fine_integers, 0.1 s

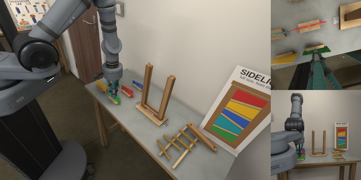R 337 313 51, 0 1 -100, 100 5 0, 8. Base. Camera 627 -220 591, -23 74 -63, 94 34 7
33726,31288,5056,-21595,-22768,-88,841,0,0,0

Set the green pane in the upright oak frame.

33822,31259,5956,-21597,-22764,-95,710,-13,-22,3
